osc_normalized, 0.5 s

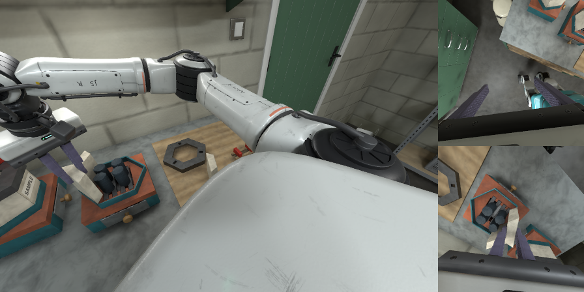R 568 -142 1013, 21 -1 -98, 1 100 -1, 25. L 348 310 1255, 0 0 -100, 0 -100 0, 128. Base. Head -62 41. Camera 110 -74 1351, 35 -66 -66, -88 -47 0

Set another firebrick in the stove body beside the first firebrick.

[0.017, -0.014, -0.057, 0.000, 0.000, 0.000, 0.77, 0.000, 0.000, 0.000, 0.000, 0.000, 0.000, -1.00, 0.000, 0.000, 0.000, 0.000, 0.000]
